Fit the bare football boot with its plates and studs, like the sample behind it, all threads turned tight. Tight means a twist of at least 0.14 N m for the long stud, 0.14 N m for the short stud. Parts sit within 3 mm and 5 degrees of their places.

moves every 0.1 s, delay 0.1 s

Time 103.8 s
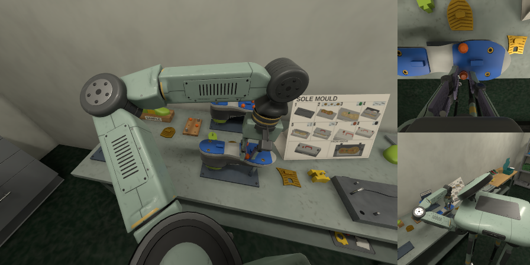C544 R542589317499600500600501500021e453541318 E488545

R500500500500517500500
R500500500500536500500
R500500500500540500500e504520511
R500500499500541500500e501508504
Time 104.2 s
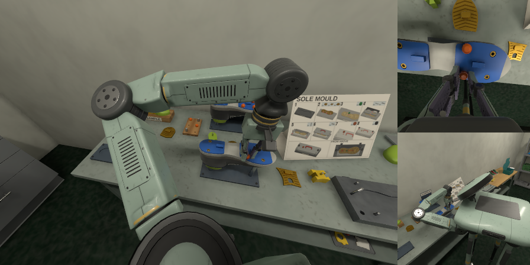C544 R542589317499600500599501485018e454547321 E488545

R500500499500538500500e500504502
R500500500500525500500
R500500500499511500500
R500500500499504500500e499498499
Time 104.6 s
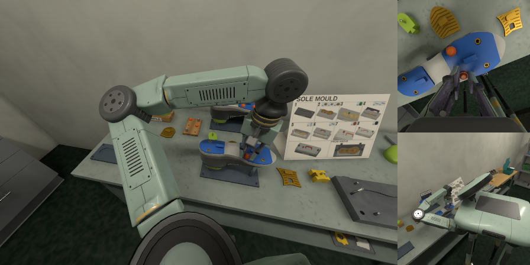C544 R542589317500600500579501439017e455551323 E488545

R500500500500503500500e499496498
R500500500500503500500e499497498
R500500500500503500500e500498499
Re500498499
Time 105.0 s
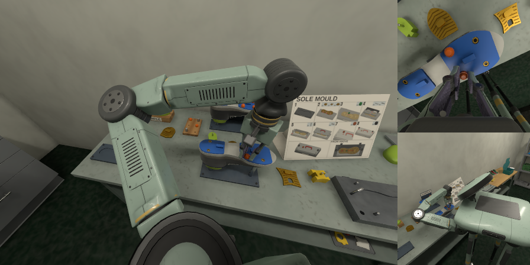C544 R542589317500600500577500436017e454550322 E488545

R500500500500502500500
R500500500500502500500e499497498
R500500500500502500500e500496498
R500500500500502500500e499496498
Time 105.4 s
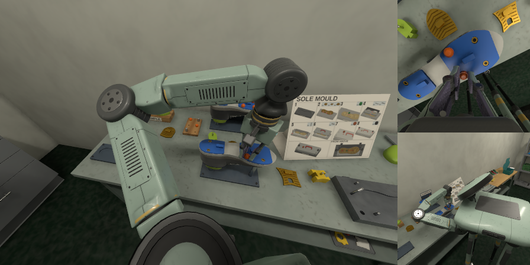C544 R542589317500600500576500435017e454548322 E488545

R500500500500502500500e500498499
Re500498499
hold
hold
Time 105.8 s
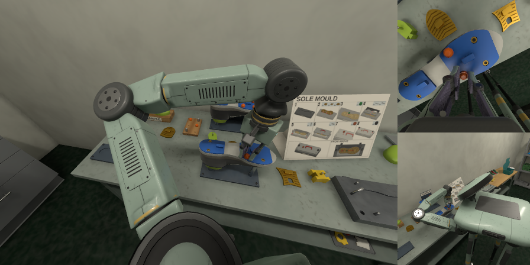C544 R542589317500600500575500434017e454547321 E488545

R500500500500501500510
R500500500500501500507
hold
hold
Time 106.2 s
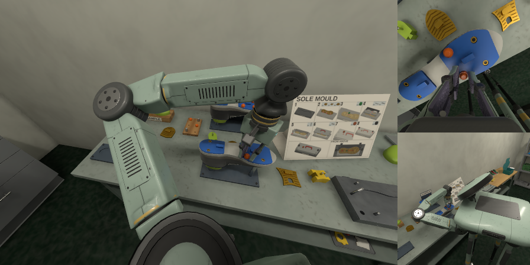C544 R542589317500600500574500433024e454547321 E488545

R500490500
R499472501
R491464509503496499506
R477469522506489497500
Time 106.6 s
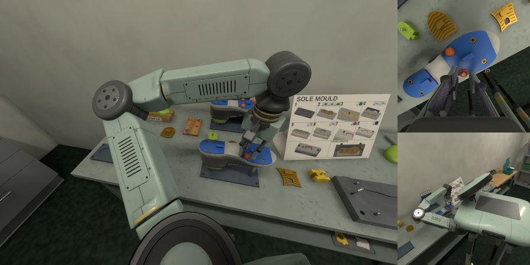C544 R541582318500600500575500433024e453544319 E488545

R466483533509482495500
R461496538510478494500
R462506541511476495500
R466512543512475495500e469510475
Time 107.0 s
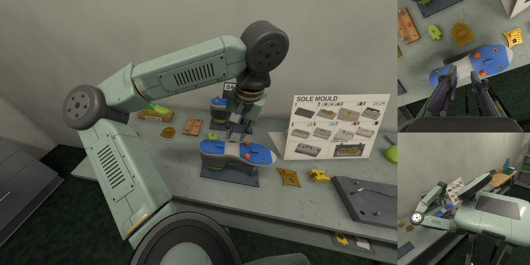C544 R527576332505599514590501456030e438547309 E488545

R471516545510476495500e476509479
R474520546507476495500e483510486
R477522547504476495500e491511495
R480523547502476495500
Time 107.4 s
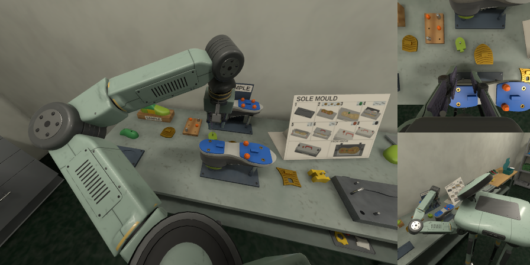C544 R516582348505596527599499486030e431550303 E488545

R481526548501475495500
R483527547501476495500
R485527547500476494500
R485528547497476494500
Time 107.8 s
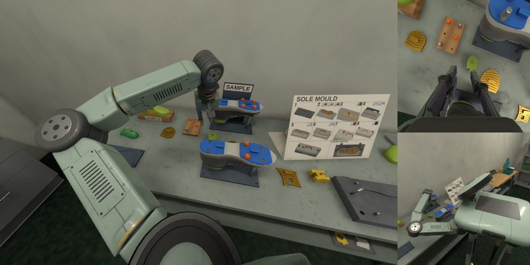C544 R506594370502596529596490525030e431556306 E488545

R486529546493476495500
R486529546490476496500
R488532543488476497500
R490536535487477498500
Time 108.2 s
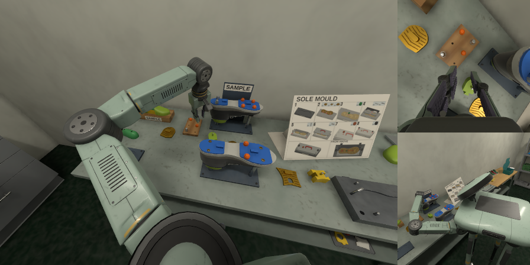C544 R500606390501598518581489558030e439562315 E488545

R493535524488480499500
R497529512491485499500
R500519504494491500500
R501511501
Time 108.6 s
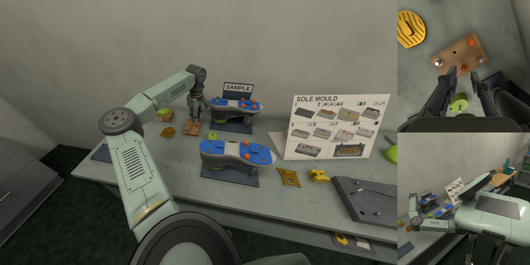C544 R497619398500600502563499578030e447567322 E488545

R501504500499498500500
R500501500500499500500
hold
hold
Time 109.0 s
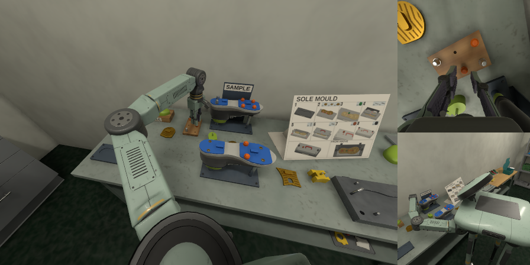C544 R497621398500600500560500580030e448568323 E488545

R501508500
R501515500
R501517500
R500513500501501500500
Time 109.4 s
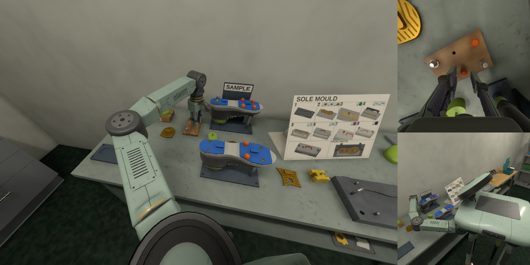C544 R497626398500600500561500580030e448570323 E488545

R500508500
R500503500500500500500
hold
R500500500
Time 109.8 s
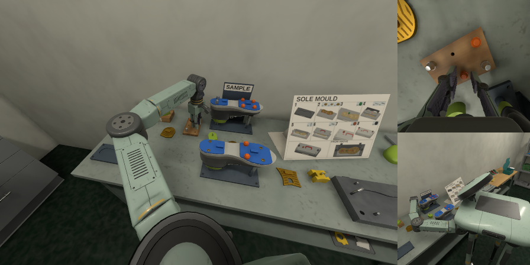C544 R497628398500600500561500579030e447571323 E488545

R500500501500500500470
hold
R500501500
hold
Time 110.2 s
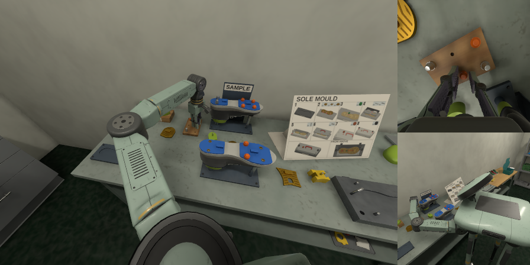C544 R497628399500600500561500579020e448571323 E488545

hold
hold
hold
hold
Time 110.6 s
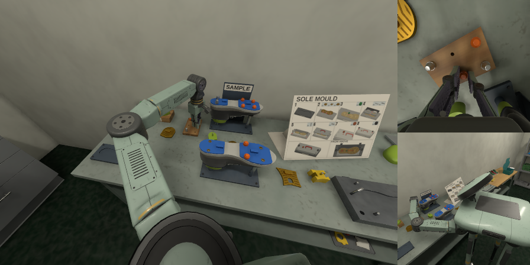C544 R497628399500600500561500579017e447571323 E488545

R500481500
R501462498501500500500
R508452489506497500500e491478490
R514456478511494499500e482481484
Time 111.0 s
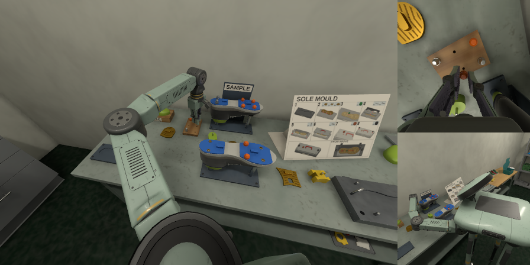C544 R498615397500600504560497580017e446565321 E488545

R520461469513492498500
R523466463513491497500
R526471459512491496500
R527474458510492495500
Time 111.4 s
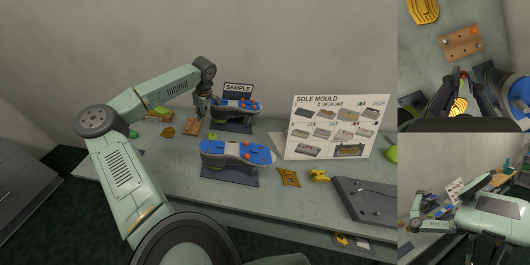C544 R508600382501597524549479585017e437557312 E488545

R527475458506492494500
R527476458502491494500
R528476456499491494500
R528476456497492495500
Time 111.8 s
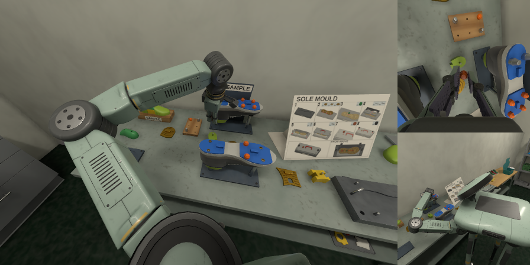C544 R518591367505595530538470588017e436552308 E488545

R528477456497492495500
R528479455496492495500
R529481454494491496500e515484505
R529483454491491497500e520483508
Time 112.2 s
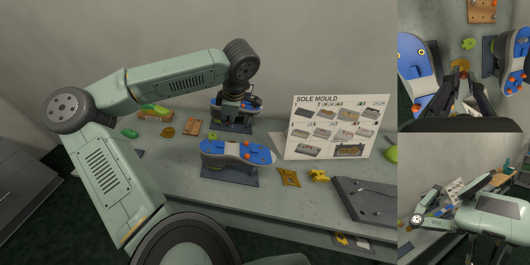C544 R530582348508596527525471593017e439544308 E488545

R530488453488492499500e526488515
R529493452487492501500e530495521
R528502455487491502500e531494519
R526509459488492503500e531498519
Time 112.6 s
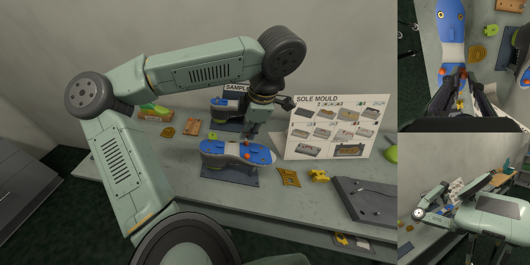C544 R543578326505599511511488599017e452537315 E488545

R521510466490493504500e529505520
R514508477493495504500e522505515
R508505488495498502500
R503502495
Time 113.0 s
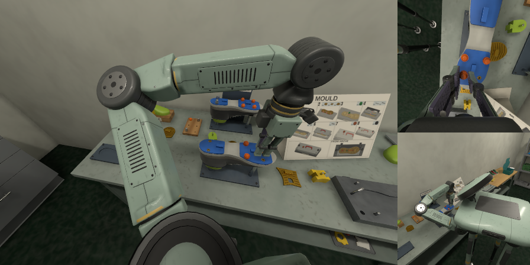C544 R550581315500600501504499600017e462538321 E488545

hold
R500500499500499500500
hold
R500500500500500500500
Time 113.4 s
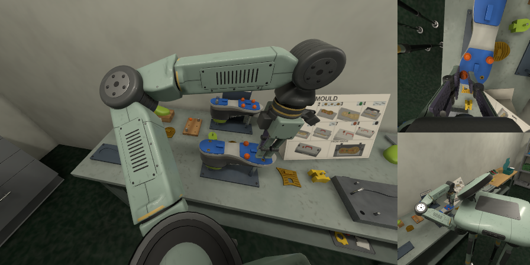C544 R550581315500600500503500600017e462538321 E488545

R501501500
R506506500
R512512500
R512514500
R508512500
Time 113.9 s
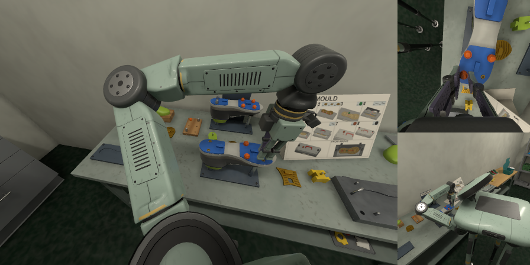C544 R553585315500600500503500600017e465539323 E488545

R504509499
R502507500
R500505500
R500504500500504500500
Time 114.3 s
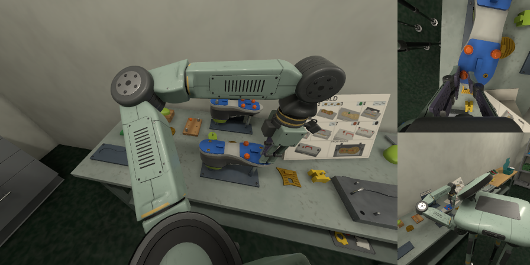C544 R555588315500600500503500600017e466540324 E488545

R500502500500524500500
R500502500500545500500
R500502500500555500500
R500502500500557500500e505516508
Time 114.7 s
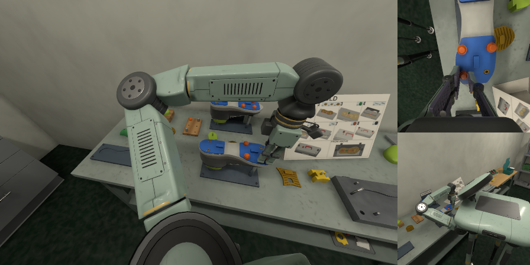C544 R555588315500600500535500594017e467545327 E488545

R500502500500558500500e503508504
R500502500500559500500e501504502
R500503500500557500500e499498499
R500502500500555500500e501503501
